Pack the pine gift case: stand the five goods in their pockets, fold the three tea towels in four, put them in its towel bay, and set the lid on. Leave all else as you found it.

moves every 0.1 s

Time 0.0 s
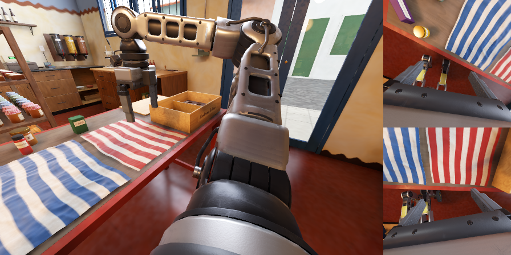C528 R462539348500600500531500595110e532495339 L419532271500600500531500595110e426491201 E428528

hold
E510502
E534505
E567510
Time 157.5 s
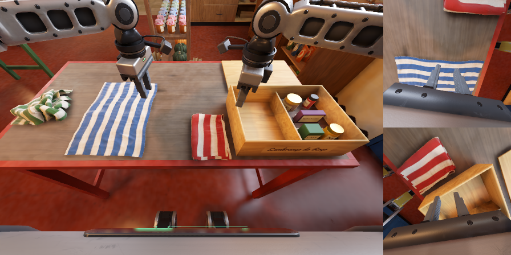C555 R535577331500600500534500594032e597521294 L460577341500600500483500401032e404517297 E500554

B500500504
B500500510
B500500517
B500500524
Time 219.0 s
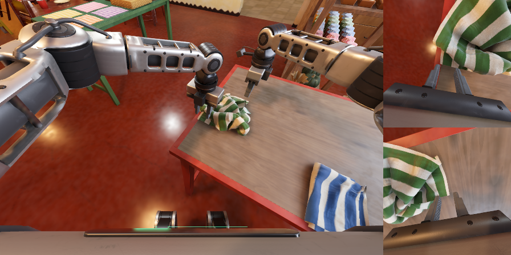C555 R558600367500600500552500586030e584537300 L508601338500600500585500448035e445529308 E500554

hold
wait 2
R500502500 L500501500
R500504500 L500502500
R499506500 L501505501
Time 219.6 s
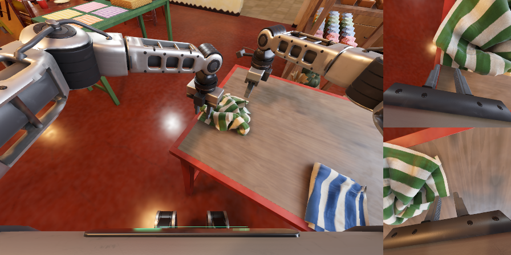C555 R558601367500600500552500586030e584537300 L508602339500600500585500448035e445529308 E500554

R499508500 L501507501
R499511501 L500508501e503502500
R499512501 L500509501e501501499
R499511500 L501509501
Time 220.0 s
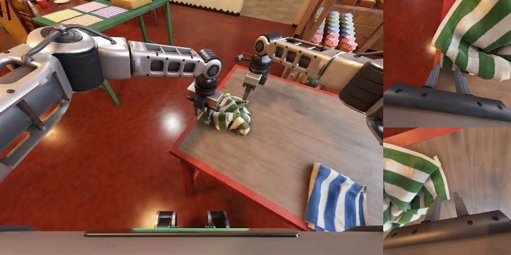C555 R557606367500600500552500585030e583539301 L508606339500600500585500448035e446531308 E500554

R498510500 L501509500
R497509498 L501507500
R497507497 L501505501
R498504496 L502504502
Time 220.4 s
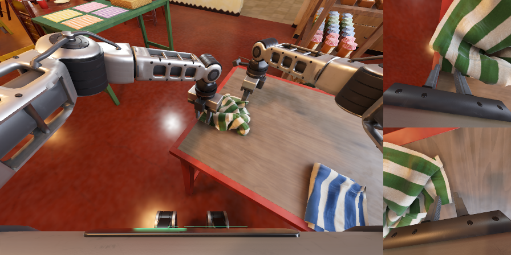C555 R556609367500600500552500586030e582541300 L509609339500600500585500448035e448533307 E500554

R498502495 L502504502
R498502495 L502503501
R498502496 L501503500
R498502498 L501503500
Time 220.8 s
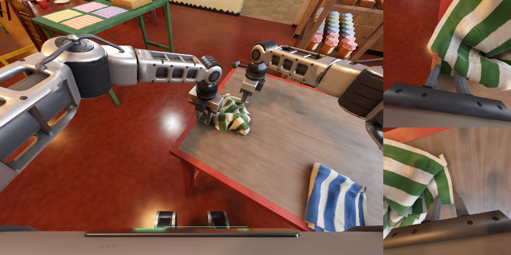C555 R555610365500600500552500586030e584542300 L509610340500600500585500448035e449534307 E500554

R499503499 L501503500
L501502500500500500497
R500502500 L500502500
R500502500
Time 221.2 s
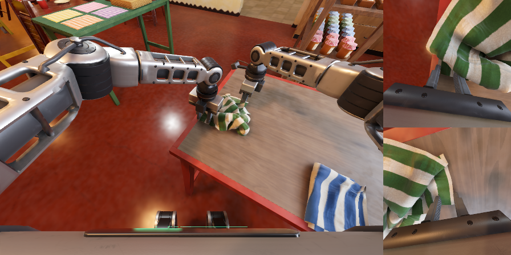C555 R555611364500600500552500586030e583542300 L510611340500600500585500448032e449534307 E500554

hold
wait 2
R500501500 L500502500
R500502500500500500493 L500502500500499500496
hold
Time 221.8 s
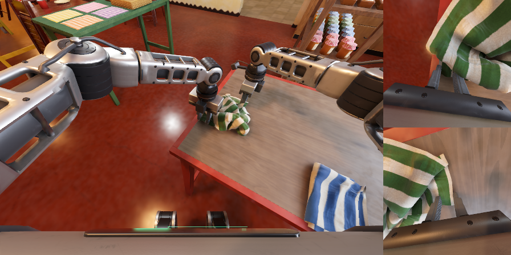C555 R555611365500600500552500586024e583542300 L510611340500600500586500449028e449535307 E500554

R499501499 L501502500500500500495
R499501499500500500497 L502502499
R499502499500500500492 L502502499500500500497
R500502499 L502502498
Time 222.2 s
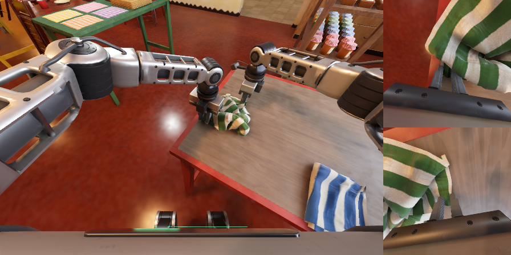C555 R555611364500600500552500585015e584542300 L510611340500600500586500449020e450535307 E500554

R500501498500500500497 L502502498500500500495
R499502498 L503502498
R499502498500500500494 L502502499500500500497
R498501497500500500494 L502502499
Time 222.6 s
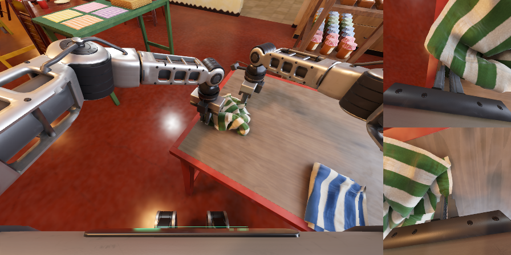C555 R554611363500600501552499585005e585542299 L511611339500600500586500449012e450535307 E500554

R498502497 L502502499500500500494
R498502497 L504502497500500500494
L505502497499500500495
L504502497
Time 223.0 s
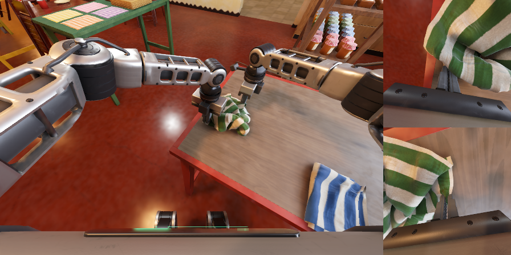C555 R554611362500600501552499585005e585542299 L512611338500600500586500449002e451535307 E500554

hold
L501502499
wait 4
R500500500 L500501499500501500500
R501498499 L500498499500502500500
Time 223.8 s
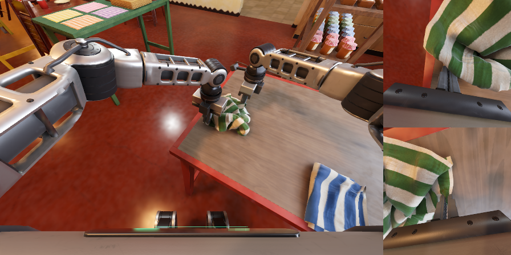C555 R554611362500600500552500585005e585542299 L513611338500600500585500448002e451535307 E500554

R502493498 L499494499500502500500
R502489497 L498490499500503500500
R503486497 L497486498500505500500
R504484496 L496483498500506500500
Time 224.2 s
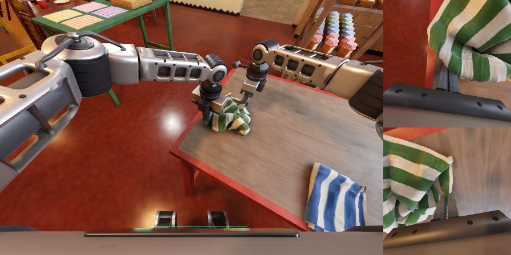C555 R555607361500600500552500585005e588541298 L512607337500600500583500444002e449532307 E500554

R505480495 L496481498500506500500e491485501
R504478494 L496479497500507500500
R505478494 L495478497499508500500
R505478493e510486497 L495478497499508500500
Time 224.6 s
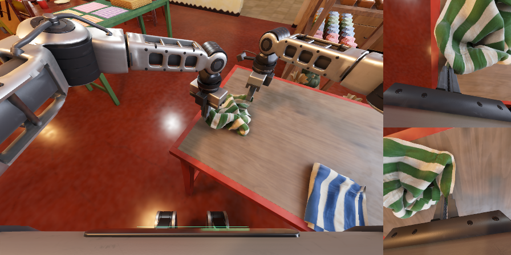C555 R557598359500600501552499585005e592537296 L510598336500600500576500435002e446527308 E500554

R506478492e512487494 L495478498500508500500
R507478489 L496478497500509500500
R508478487 L496478498500511500500
R508478485 L496478499500512500500
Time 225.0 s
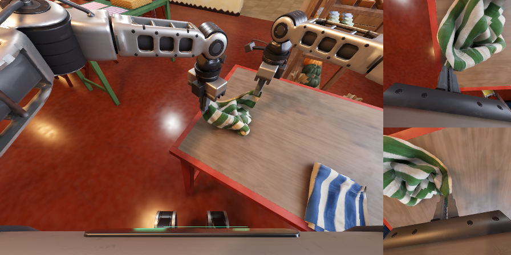C555 R560588354500600501552499585005e598532293 L508588335500600500567500425002e442521308 E500554

R509478482 L496478499500513500500
R510478480 L496478499500514500500e496486499
R511478479 L496478499500515500500
R511478479 L496478499500515501500
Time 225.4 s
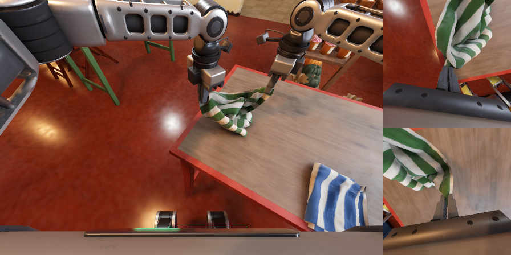C555 R564578346500600501552499585005e606528286 L506578335500600500549500413002e440516307 E500554

R511478478 L496478499499515501500
R511478478 L496478500500515500500
R510478478 L496478500500514500500
R510479478 L496478500500514500500
